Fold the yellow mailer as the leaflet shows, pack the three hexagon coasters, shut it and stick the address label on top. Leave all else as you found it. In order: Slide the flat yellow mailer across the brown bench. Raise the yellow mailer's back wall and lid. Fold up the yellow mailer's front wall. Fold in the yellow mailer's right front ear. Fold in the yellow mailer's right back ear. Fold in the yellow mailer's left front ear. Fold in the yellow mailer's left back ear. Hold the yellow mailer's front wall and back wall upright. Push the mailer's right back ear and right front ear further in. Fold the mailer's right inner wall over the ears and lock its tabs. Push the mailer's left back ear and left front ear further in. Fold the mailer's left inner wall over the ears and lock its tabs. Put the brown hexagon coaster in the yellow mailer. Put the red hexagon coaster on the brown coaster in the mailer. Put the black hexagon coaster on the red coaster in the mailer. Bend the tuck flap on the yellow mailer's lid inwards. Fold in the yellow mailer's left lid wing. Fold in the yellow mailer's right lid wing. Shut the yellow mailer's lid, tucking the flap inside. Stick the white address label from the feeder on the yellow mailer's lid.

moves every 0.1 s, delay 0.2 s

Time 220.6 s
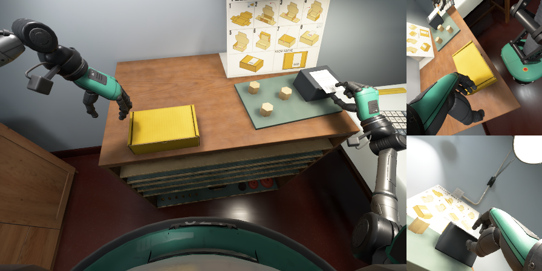C557 R618608364477542588489409541016t515525624i515569625m506544575r490540566l479539559e586595248 L432599327467594492408466478052t515486624i521420625m504420625r488420622l473417609e379544259 E500554

hold
hold
Rt500504500i500498500
Rt500506500i500496500
hold
Rt500505500i500496500
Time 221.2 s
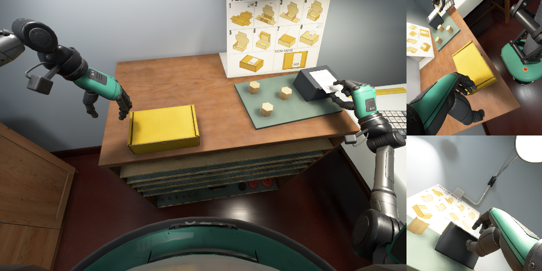C557 R618608366477542588489409541014t515526625i515568625m506544575r490540566l479539559e586595249 L432599327467594492408466478052t515486624i521420625m504420625r488420622l473417609e379544259 E500554

Rt500504500i500496500
Rt500504500i500496500
Rt500505500i500496500
Rt500505500i500496500
Rt500505500i501495500
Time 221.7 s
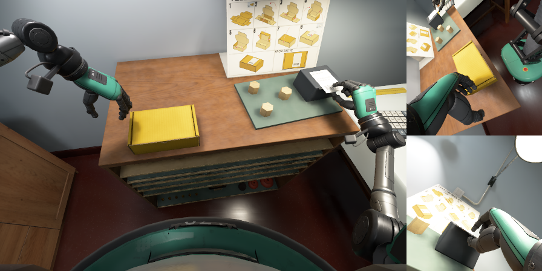C557 R618608366477542588489409541004t515534625i515562625m506543575r490540566l479539559e586595249 L432599327467594492408466478052t515486624i521420625m504420625r488420622l473417609e379544259 E500554

Rt500505500i501495500
Rt500505500i501495500
Rt500504500i500495500
Rt500504499i500496499m500500499
Rt501512495i502489495m500500497r500500498l500500498
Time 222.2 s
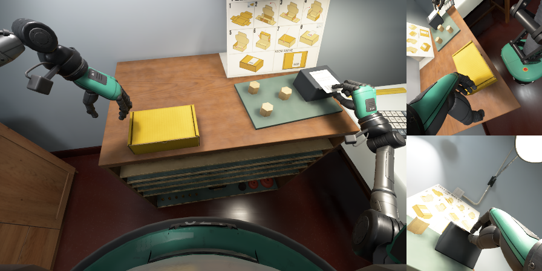C557 R618608366477542588489409541000t515540625i516556626m506543575r490540566l479539559e586595249 L432599327467594492408466478052t515486624i521420625m504420625r488420622l473417609e379544259 E500554

Rt502520491i504482491r500500497
Rt502520491i504479490m500500497r500500497l500500497
R500500500t501517492m500500497r500500497
R499497499m500500497r500500497l501501498
R501492500t503517492m500500497r500500497l501501498
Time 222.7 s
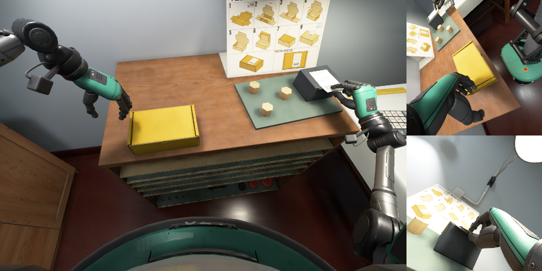C557 R618608366477542588489409541000t516544624i520555625m506544571r490540563l479540557e586594249 L432599327467594492408466478052t515486624i521420625m504420625r488420622l473417609e379544259 E500554

R502484501498500499500t504518492m500500497r500500497l500501498
R502476501496500499500
R501468500495500499500m500500497r500501497l500500498 L500499499
R499465501494500498500
R497463500490501497500t505517493m500500497l500501498e530485479
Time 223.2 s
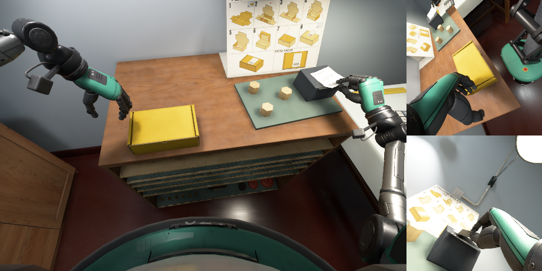C557 R618600366477546586488411544000t514545623i517554625m506544567r490540559l479541554e588594246 L432599327467594492408466478052t515486624i521420625m504420625r488420622l473417609e379544259 E500554

R493465498485502497500
R484472492483504497500t506517493m500501498r499501499
R477480487483504497500
R472486486485503497500
R470490488488502498500r500501499l500500499e537446486
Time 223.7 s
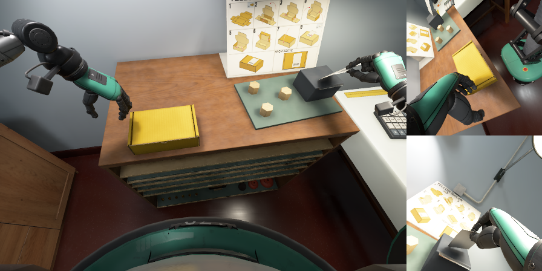C557 R613585364483566573486425564000t514545623i517554625m506544563r490541557l478542552e605584234 L432599327467594492408466478052t515486624i521420625m504420625r488420622l473417609e379544259 E500554

R470493489489501499500e513478494
R468493488488502499500
R460491484485503498500
R453492480485504497500
R449492479487504497500
